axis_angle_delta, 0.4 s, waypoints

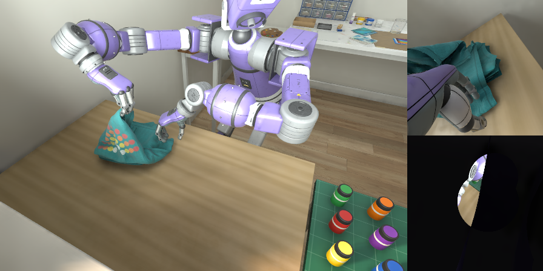R 590 -112 1000, -1 4 -100, -25 97 4, 0, tips 14 33 124, 21 48 125, 5 49 127, -13 48 122. L 473 -55 832, 3 2 -100, -51 86 0, 35, tips 15 -22 125, 21 -72 126, 4 -72 126, -12 -72 122. Base. Camera 897 420 1404, -58 -45 -67, -61 79 -1

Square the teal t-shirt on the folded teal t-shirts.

right position: 0.0 0.0 0.0; gripper: 0.0; thumb: 0.5 3.5 -1.7; index: -0.3 -1.9 -1.0; middle: 0.0 -1.3 -0.7; ring: 0.0 0.0 0.0
left position: -0.2 -1.4 -3.4; rotation: -0.53 -0.56 0.63 0.1; thumb: 0.0 0.0 0.0; index: 0.0 0.0 0.0; middle: 0.0 0.0 0.0; ring: -0.1 0.1 0.0
base: 0.0 0.0 0.0
